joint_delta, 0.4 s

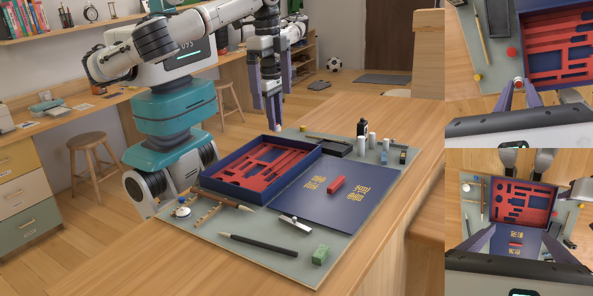R joints 104 10 -84 84 -77 99 -104, 440 8 255, 0 0 -100, 0 100 0, 128. L joints 84 56 -93 136 82 -87 80, 309 197 84, 1 0 -100, 0 -100 0, 30. Torso joints 357. Base. Camera 1000 -792 554, -64 66 -41, 75 65 -14

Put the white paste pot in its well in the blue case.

R499501500501499499500500 L500278505437506484657491 B500500500
